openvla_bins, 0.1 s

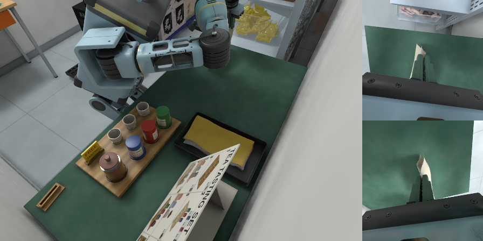R 128 -371 1024, 14 53 84, -76 -48 44, 2. L 265 -498 1118, 21 46 86, 76 48 -44, 2. Base. Camera 729, -4 -62 -78

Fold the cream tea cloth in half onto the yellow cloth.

129 130 122 127 133 132 0 132 132 120 126 133 132 0 128 128 128
